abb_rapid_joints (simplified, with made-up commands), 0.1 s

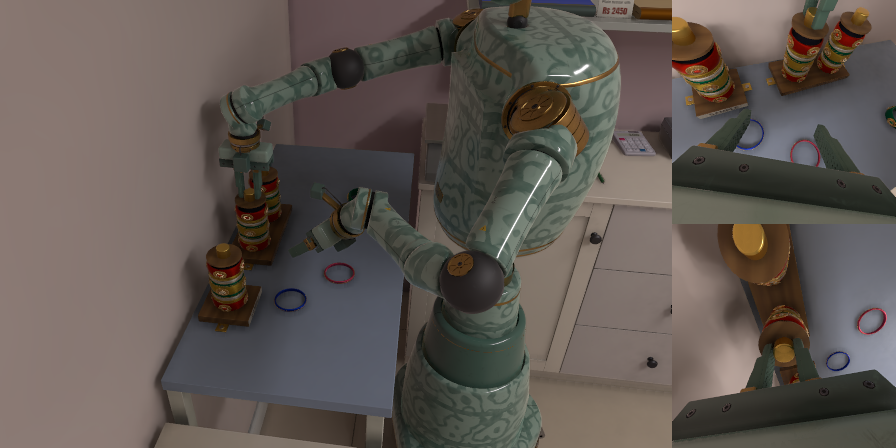R joints 80 2 -77 46 107 -108 2, 575 -43 165, 1 1 -100, -97 24 0, 27. L joints 56 52 -82 123 45 -52 -127, 441 109 133, 53 -50 -69, -69 -72 -1, 88. Torso joints 446. Base. Camera 452 1112 896, -5 -81 -58, -100 7 0
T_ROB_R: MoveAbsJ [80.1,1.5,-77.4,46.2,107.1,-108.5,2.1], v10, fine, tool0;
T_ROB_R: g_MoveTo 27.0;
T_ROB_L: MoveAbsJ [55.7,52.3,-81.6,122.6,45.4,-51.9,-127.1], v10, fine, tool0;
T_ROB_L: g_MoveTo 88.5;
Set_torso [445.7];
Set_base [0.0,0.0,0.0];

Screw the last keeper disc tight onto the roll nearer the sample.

T_ROB_R: MoveAbsJ [81.8,1.2,-81.3,44.8,110.3,-106.5,26.8], v200, fine, tool0;
T_ROB_R: g_MoveTo 20.1;
T_ROB_L: MoveAbsJ [55.9,52.4,-81.6,122.7,45.6,-52.0,-127.1], v10, fine, tool0;
Set_torso [444.7];
